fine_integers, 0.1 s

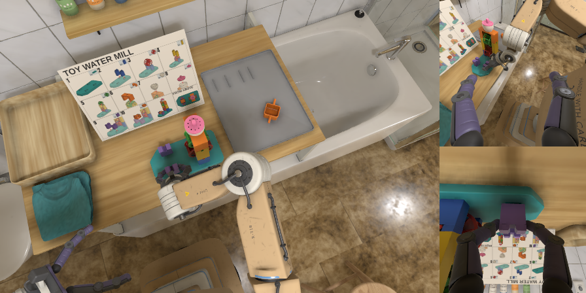R 485 -165 920, 64 0 -77, 1 100 1, 37, tips 0 -27 145, 0 26 145. L 275 15 1215, 25 -82 -52, -89 -40 21, 126, tips 0 75 146, 0 -74 147. Base. Camera 198 -225 1880, 30 -12 -95, -38 -92 0
48504,-16491,91983,188,24493,84,3671,0,-2708,14497,0,2623,14547,27523,1532,121450,19732,-11195,9238,12610,0,7457,14601,0,-7409,14653,0,0,0

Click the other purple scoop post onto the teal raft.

48504,-16521,91439,187,24502,93,2186,0,710,12939,0,-2103,11951,27501,1520,121455,19737,-11205,9237,12610,0,7458,14600,0,-7410,14652,-2,2,-1
